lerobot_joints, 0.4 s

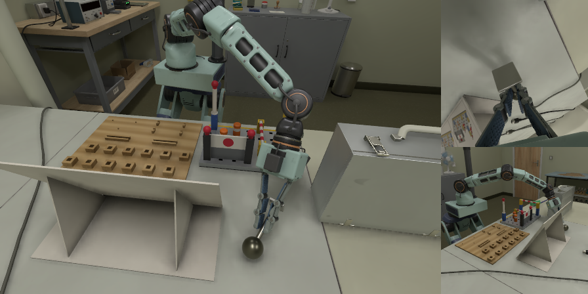R joints -34 69 28 54 -69 55 -71, 649 454 60, 56 -8 -82, 42 89 20, 12. Torso joints 279. Base. Camera 975 420 533, -76 -18 -63, -26 97 3
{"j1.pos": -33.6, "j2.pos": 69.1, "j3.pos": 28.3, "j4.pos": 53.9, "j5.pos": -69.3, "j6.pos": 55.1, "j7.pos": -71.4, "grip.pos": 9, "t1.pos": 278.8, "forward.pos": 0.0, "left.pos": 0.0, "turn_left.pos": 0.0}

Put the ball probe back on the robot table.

{"j1.pos": -34.3, "j2.pos": 69.7, "j3.pos": 27.9, "j4.pos": 54.2, "j5.pos": -69.4, "j6.pos": 54.9, "j7.pos": -70.4, "grip.pos": 0, "t1.pos": 278.8, "forward.pos": 0.0, "left.pos": 0.0, "turn_left.pos": 0.0}
